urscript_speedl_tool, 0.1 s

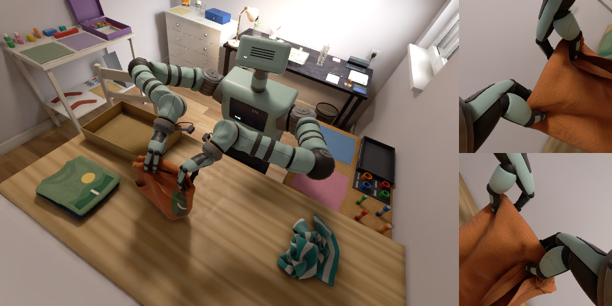R -169 557 404, -23 89 -40, -14 -44 -89, 6, tips 14 32 104, 23 49 105, 3 52 105. L -63 558 345, -23 89 -41, 68 44 58, 3, tips 13 -30 104, 19 -45 105, 6 -46 105. Base. Camera 794, 9 75 66, 99 -12 0

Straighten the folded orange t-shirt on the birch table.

speedl(in_tool([0.000, 0.000, 0.000, 0.00, 0.00, 0.00]), a=5) # right
rq_move(255) # right
set_thumb([0.000, 0.000, 0.000]) # right
set_index([0.000, 0.000, 0.000]) # right
set_middle([0.000, 0.000, 0.000]) # right
speedl(in_tool([0.000, 0.000, 0.000, 0.00, 0.00, 0.00]), a=5) # left
rq_move(253) # left
set_thumb([0.000, 0.000, 0.000]) # left
set_index([0.000, 0.000, 0.000]) # left
set_middle([0.000, 0.000, 0.000]) # left
set_base([0.000, 0.000, 0.00])
